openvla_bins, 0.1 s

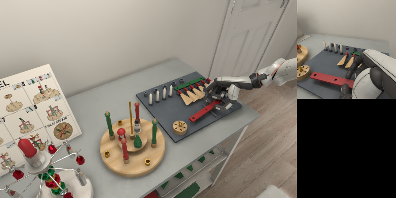R 282 33 849, -48 82 30, -60 -56 57, 6, tips 25 46 155, 25 85 156, 9 62 91, -14 58 81, -31 59 73. Base. Camera 644, 1 -73 -68

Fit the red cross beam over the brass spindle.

126 118 117 128 127 127 0 128 128 128 128 128 128 128 128 128 128 128 128 128 128 128 128 128 128
